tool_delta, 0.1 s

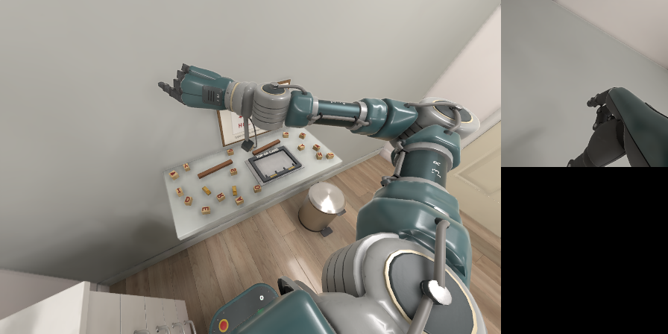R -153 187 417, -53 11 84, -83 -26 -49, 72, tips 15 -12 123, 15 106 124, 6 43 74, -10 40 66, -21 39 60. Camera 1384, 0 77 64, 100 0 0

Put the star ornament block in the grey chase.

R548424504539537543499t500500500i500500500m500500501r500500500l500500500
